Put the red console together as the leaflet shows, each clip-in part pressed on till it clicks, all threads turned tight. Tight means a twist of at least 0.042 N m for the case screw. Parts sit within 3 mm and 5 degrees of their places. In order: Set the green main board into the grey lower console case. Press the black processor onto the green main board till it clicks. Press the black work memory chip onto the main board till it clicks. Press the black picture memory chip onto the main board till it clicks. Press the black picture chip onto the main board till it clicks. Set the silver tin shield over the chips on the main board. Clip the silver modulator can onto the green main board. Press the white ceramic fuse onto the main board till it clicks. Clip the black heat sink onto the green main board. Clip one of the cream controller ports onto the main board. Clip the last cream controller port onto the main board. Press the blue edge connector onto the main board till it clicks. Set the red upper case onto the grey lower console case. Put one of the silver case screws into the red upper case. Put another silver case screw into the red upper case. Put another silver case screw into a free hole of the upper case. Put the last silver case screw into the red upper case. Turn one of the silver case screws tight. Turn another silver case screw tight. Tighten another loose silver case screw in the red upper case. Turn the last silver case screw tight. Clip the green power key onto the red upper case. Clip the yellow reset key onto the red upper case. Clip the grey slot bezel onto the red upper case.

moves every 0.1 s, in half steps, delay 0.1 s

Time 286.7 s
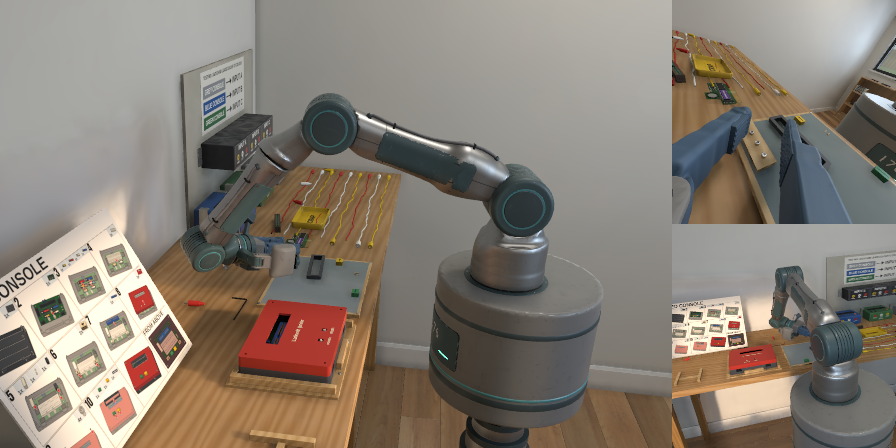C520 R483653615575522562564497423041e500569573

R503514512
hold
hold
hold
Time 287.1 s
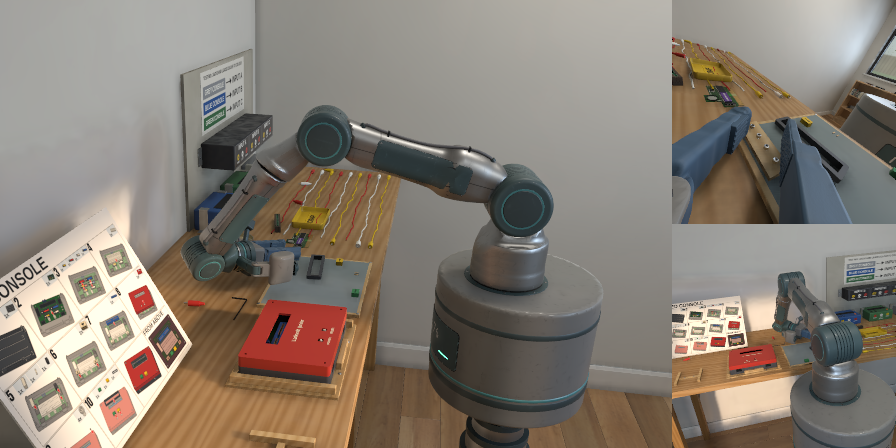C520 R483655617576519563564498423041e499572574

hold
hold
hold
R503496497
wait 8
R497502492500500500471
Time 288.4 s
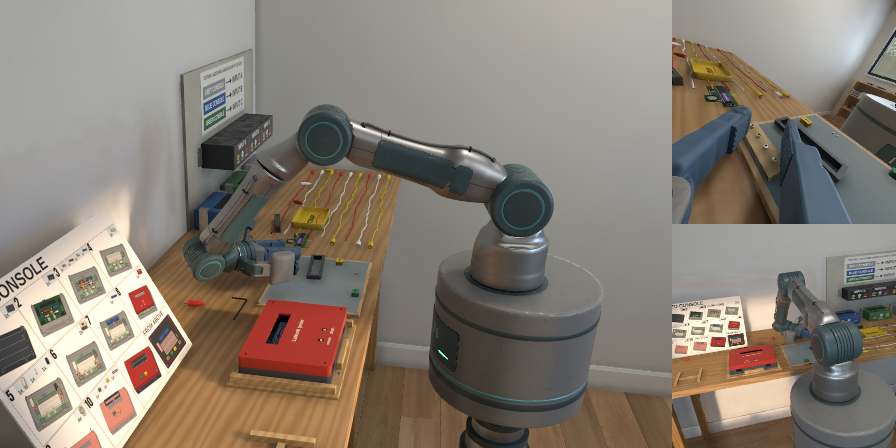C520 R484655617575519563564498423041e499572573

R492506485502498501500
R492510488
R500510496
R502506501
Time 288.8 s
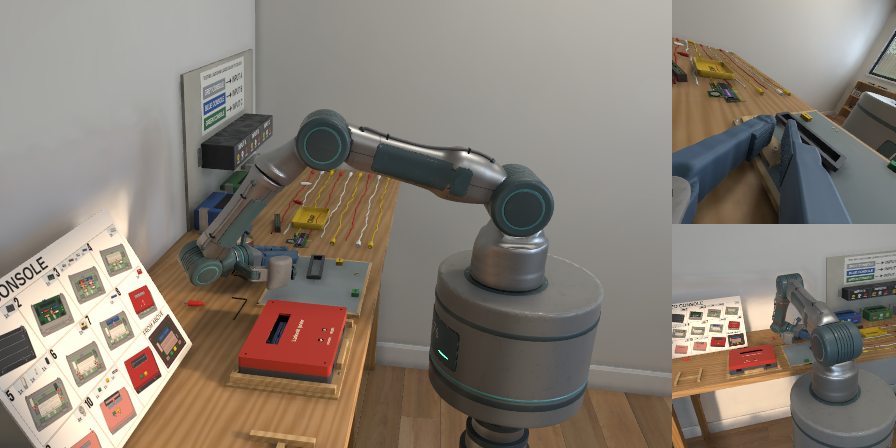C520 R482657615575519564565499424012e498574572

R502500501
R502498501
R502498501500500500497
hold
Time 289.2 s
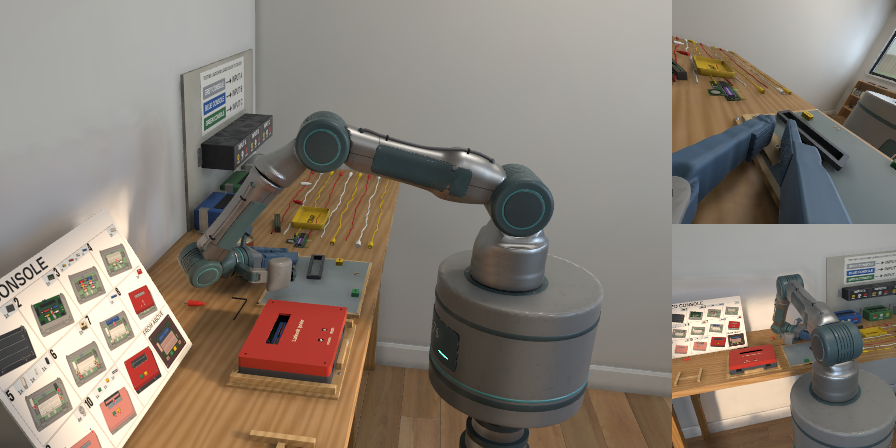C520 R482658616575519563565499424012e498575572

hold
hold
hold
R503500499
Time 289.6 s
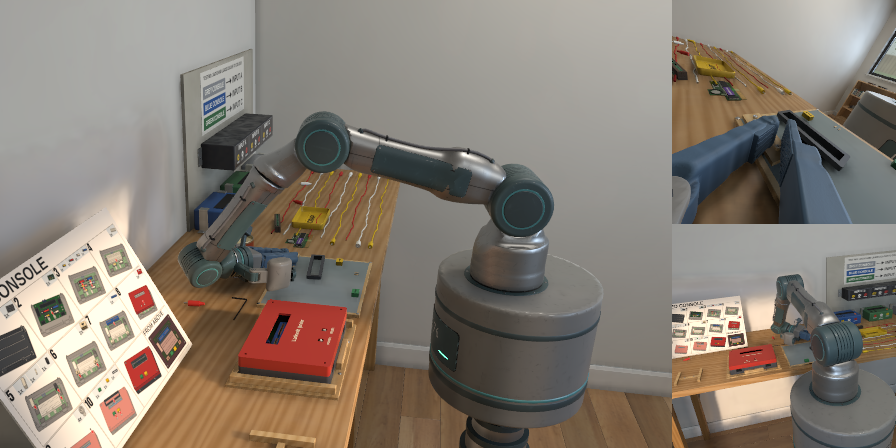C520 R482658616575519563565499424008e498575572

R503502499
hold
hold
hold
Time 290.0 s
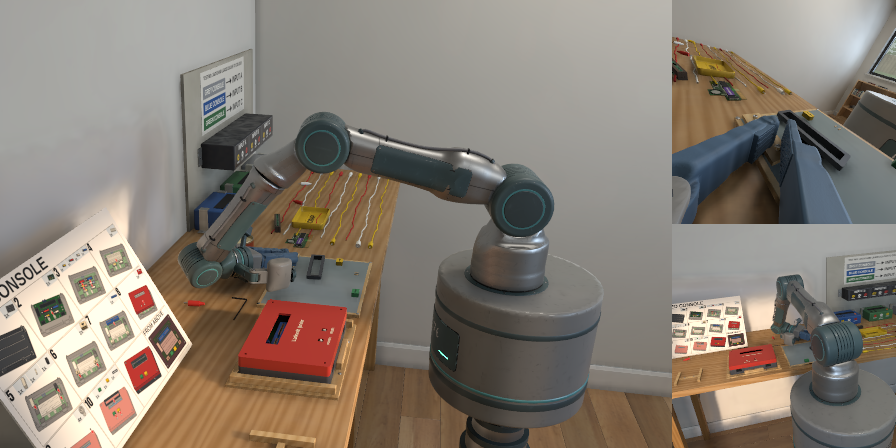C520 R482658616575519564565499424008e498575572

hold
hold
R503500499498500499503
R503500499498500499503
R503500499499500502503
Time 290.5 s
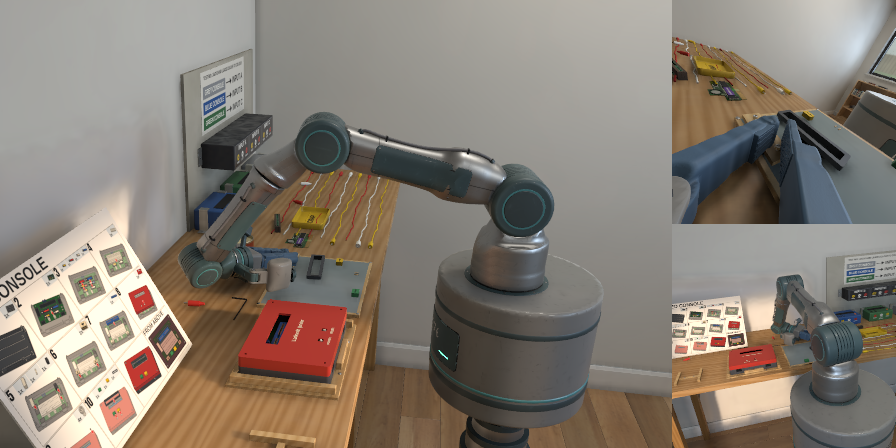C520 R482658616575519564565498424008e498575572

R503500499499500502503
R502502501500500500497
hold
hold
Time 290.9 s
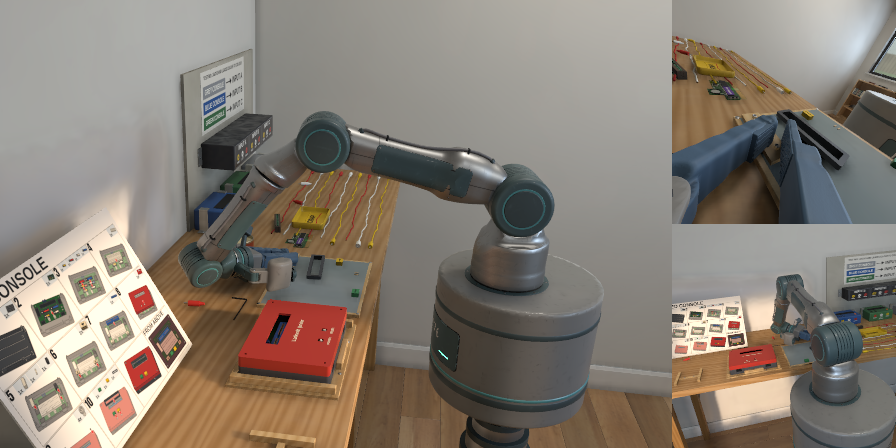C520 R482658615575519564565499424009e498575572

hold
hold
hold
hold
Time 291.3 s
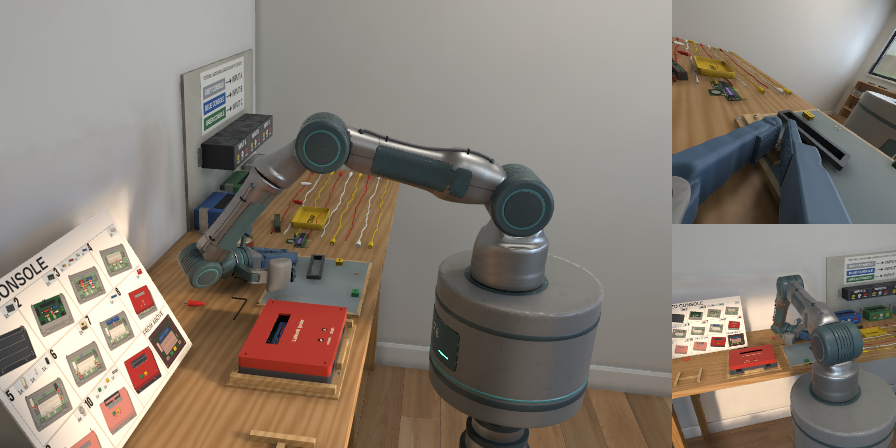C520 R482658616575518564565499424005e498575572

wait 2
R503498497
R503494497
hold
R503492499
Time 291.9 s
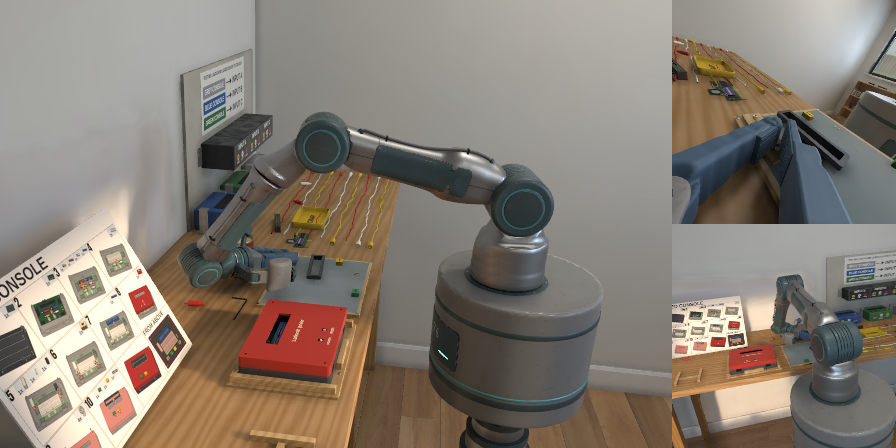C520 R482658615575519564565499424005e498575572

hold
hold
hold
R503494499
R503490499
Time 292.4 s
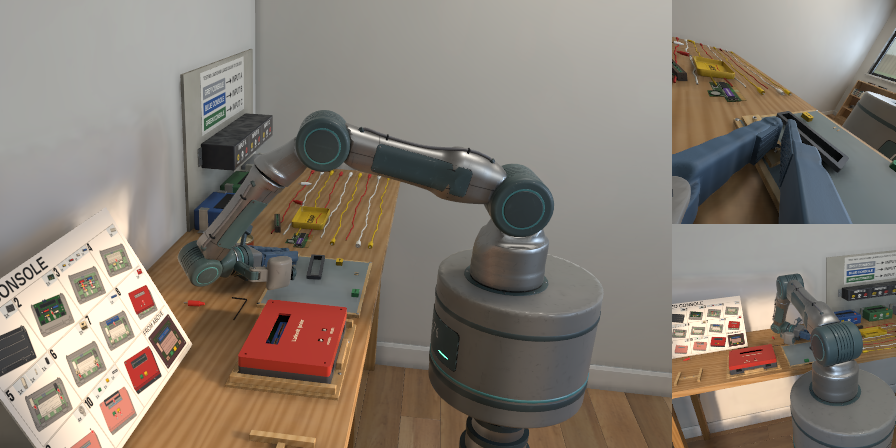C520 R482657616575519563565499424005e498574572

R501484498
R502478496
R502462490500496500500
R506450478500492500500
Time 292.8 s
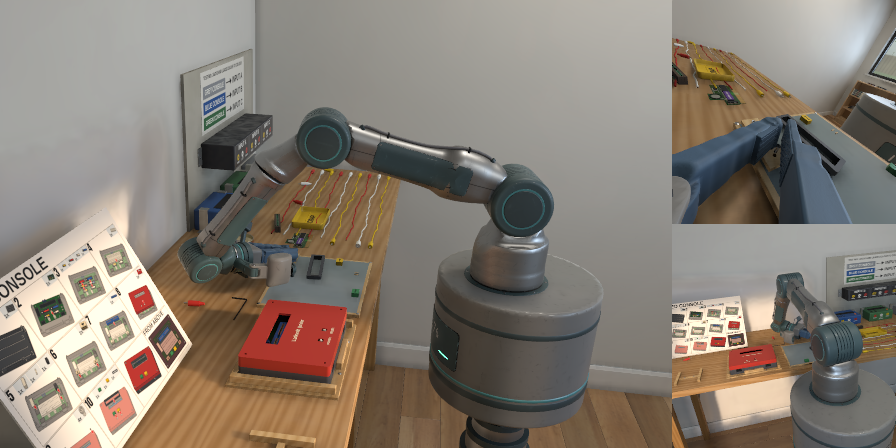C520 R482654615575519564565498424005e499570571

R510450450500482500500
R513458420500474500500
R514472403500468500500
R514484398500466500500
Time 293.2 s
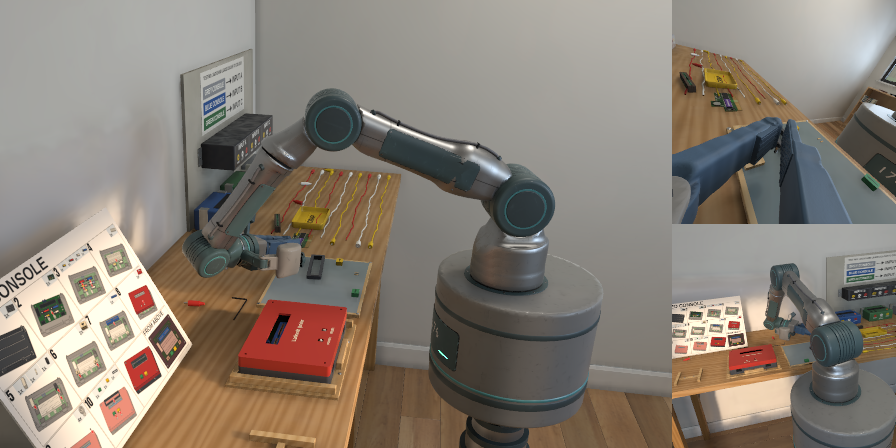C520 R484645603564519574576499435005e505558558

R514490398500466500500
R515490397500466500500
R514488398500466500500
R514490398500466500500
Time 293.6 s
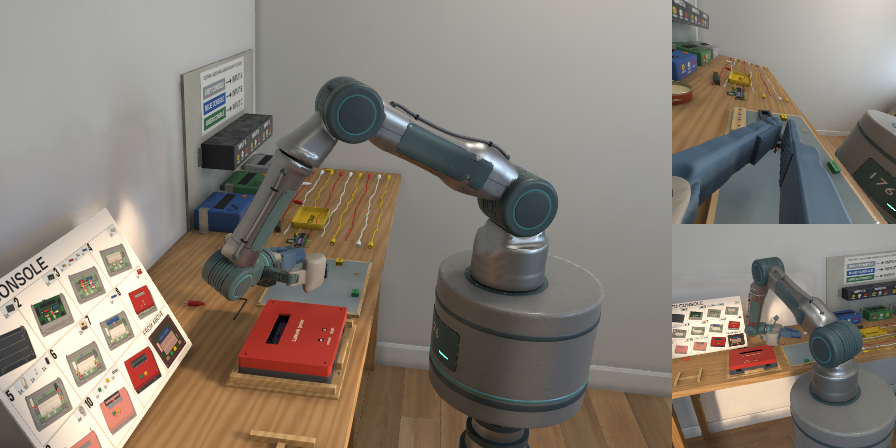C520 R487643582543519589590499457005e513552539

R514490398498468499500
R514490398498468499500
R512490398500466500500
R514490398500466500500
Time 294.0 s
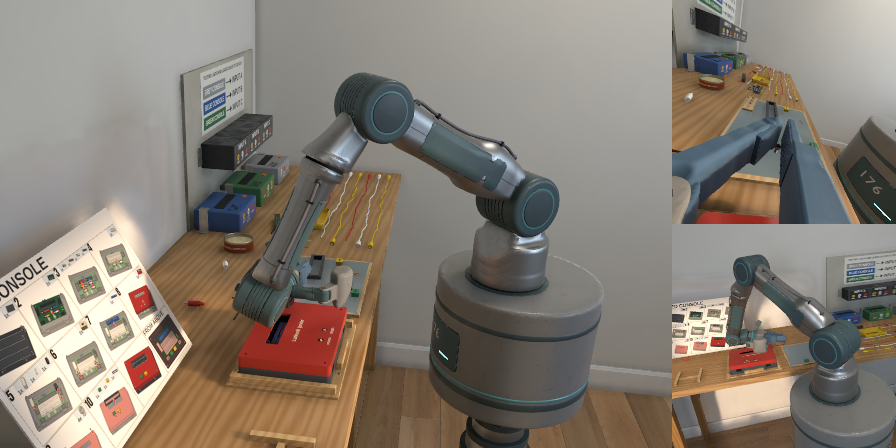C520 R490641560519519596598498481005e523548522

R512490398500466500500
R512490398500466500500
R512490398498466499500
R512490398498466499500
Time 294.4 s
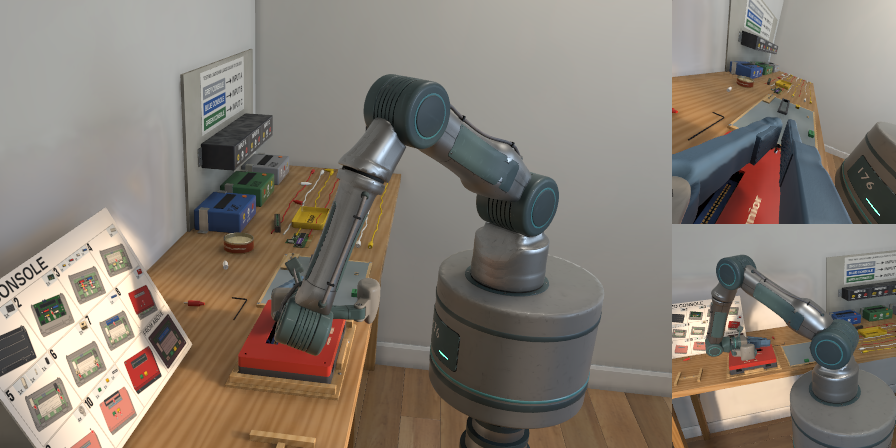C520 R493639537494518598600498507005e536547508

R512490398500466500500
R513490396500466500500
R512492398500464500500
R513496400500466500500
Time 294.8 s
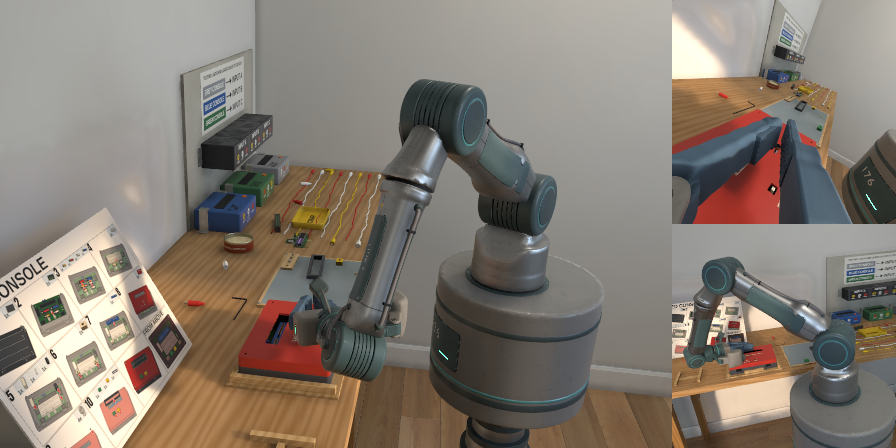C520 R495637515469519593595498531005e548547497

R511508415500472500500
R508522435498478499500
R504534462498486499500
R503534484499492502500
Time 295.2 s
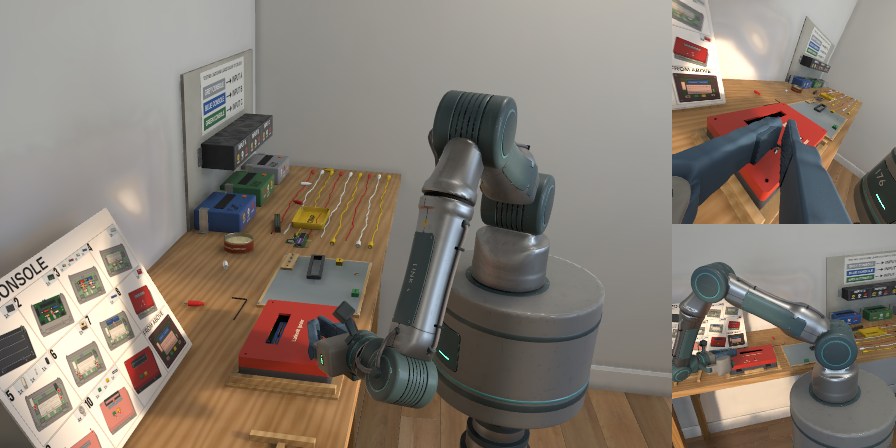C520 R498641498452519586587497549005e555551490

R502522496
hold
R501498503
hold
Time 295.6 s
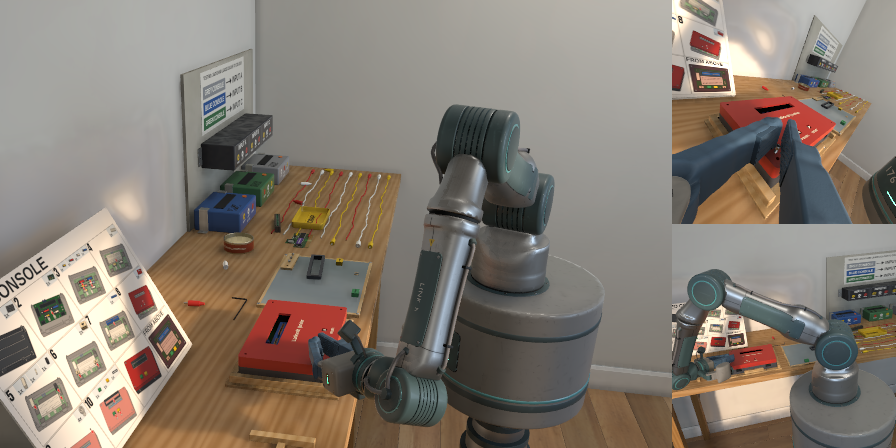C520 R498645496450518585586498551005e555553489

hold
hold
R500498504
R501498507
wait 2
